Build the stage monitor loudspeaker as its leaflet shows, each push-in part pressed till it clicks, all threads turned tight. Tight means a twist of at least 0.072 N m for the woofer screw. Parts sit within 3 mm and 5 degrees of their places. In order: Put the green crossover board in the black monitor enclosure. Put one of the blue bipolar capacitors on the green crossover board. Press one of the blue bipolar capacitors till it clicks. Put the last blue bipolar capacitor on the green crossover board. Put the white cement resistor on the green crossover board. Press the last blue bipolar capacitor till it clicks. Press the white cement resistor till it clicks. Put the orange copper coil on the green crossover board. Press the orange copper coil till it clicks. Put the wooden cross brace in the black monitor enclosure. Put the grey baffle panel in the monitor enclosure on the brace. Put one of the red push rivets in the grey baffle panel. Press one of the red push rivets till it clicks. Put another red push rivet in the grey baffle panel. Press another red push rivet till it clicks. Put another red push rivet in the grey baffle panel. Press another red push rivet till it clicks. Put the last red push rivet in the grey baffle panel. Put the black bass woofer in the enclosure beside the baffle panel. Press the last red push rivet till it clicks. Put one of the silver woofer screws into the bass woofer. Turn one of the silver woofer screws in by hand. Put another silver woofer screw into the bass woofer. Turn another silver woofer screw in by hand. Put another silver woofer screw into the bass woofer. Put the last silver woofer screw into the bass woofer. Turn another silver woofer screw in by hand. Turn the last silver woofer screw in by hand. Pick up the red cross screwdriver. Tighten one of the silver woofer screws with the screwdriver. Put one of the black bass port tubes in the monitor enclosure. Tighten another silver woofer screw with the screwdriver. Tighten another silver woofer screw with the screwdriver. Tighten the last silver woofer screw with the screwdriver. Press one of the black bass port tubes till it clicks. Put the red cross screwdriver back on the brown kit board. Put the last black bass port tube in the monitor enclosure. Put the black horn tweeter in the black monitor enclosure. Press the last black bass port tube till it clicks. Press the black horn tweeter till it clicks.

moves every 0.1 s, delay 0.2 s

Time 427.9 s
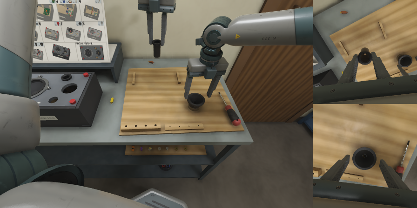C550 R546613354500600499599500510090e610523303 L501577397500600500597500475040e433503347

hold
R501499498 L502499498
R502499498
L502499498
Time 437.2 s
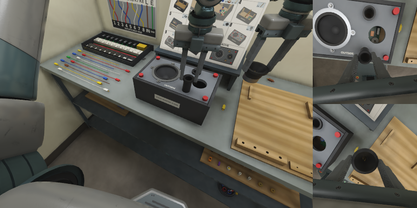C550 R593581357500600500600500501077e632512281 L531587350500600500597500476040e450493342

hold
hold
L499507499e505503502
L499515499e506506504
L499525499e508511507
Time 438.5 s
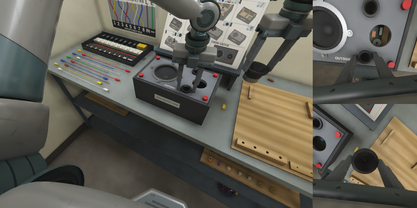C550 R593580357500600500600500501077e632512281 L531600350500600500597500476050e453498345

L499492499
L499489499
L499489499
hold
L500496499
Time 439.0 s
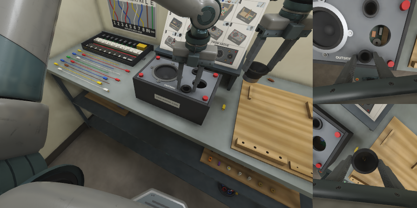C550 R593580357500600500600500501077e632512281 L531598350500600500597500476050e452497345

hold
L500499499500500500475
L499499499
hold
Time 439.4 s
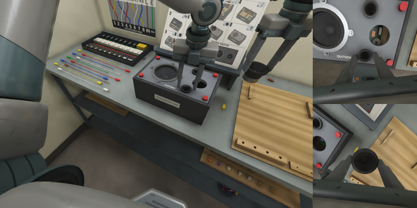C550 R593580357500600500600500501077e632512281 L531596350500600500597500476050e452497345

hold
hold
L499502499
L499505499
L499508499
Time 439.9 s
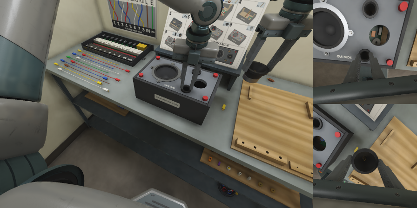C550 R593580357500600500600500501077e632512281 L531596350500600500597500476025e452497345

L500509499
L500511499
L499514499
L499517499
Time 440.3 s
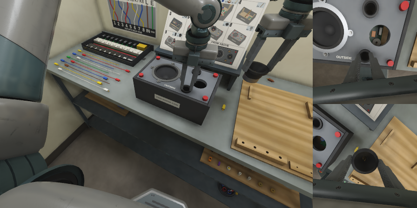C550 R593580357500600500600500501077e632512281 L531598350500600500597500476025e452498345

L499518499
L499518499
hold
hold
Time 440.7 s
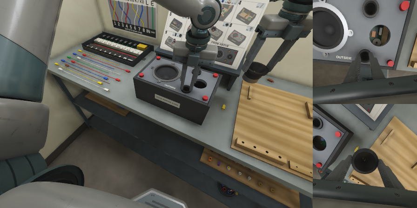C550 R593580357500600500600500501077e633512282 L531598351500600500597500476025e453498346

L499510499e504503501
R498499501 L499500499
R491498501500501500500 L498482500
R480497500500503500500 L493463500
R463495500500505500500 L479455501e473481490
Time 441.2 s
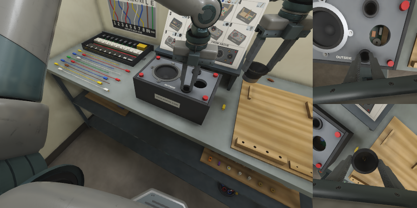C550 R593581358500600500600500501077e632512282 L531598351500600500597500476024e453497346

R449494500500507500500 L462463501e460484490
R440495502500507500500 L448482503e451494494
R437497504500508500500 L442499505e446504497
R437497505500508500500 L440508506e445510498
